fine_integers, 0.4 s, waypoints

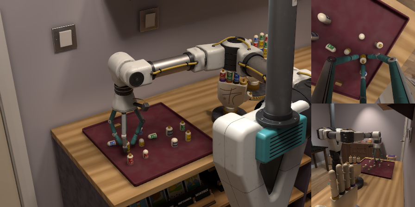R 577 33 35, 0 0 -100, 12 99 0, 32, tips 0 -22 199, 20 11 200, -19 11 200. Base. Camera -454 647 873, 71 -51 -49, -58 -81 -1
57675,3298,3453,1947,31349,23,3223,0,-2249,19948,1971,1122,19990,-1936,1124,19994,0,0,0

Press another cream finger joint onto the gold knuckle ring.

57665,3286,3445,1949,31352,19,1899,0,-1567,19947,1320,730,19988,-1285,732,19993,0,-7,0
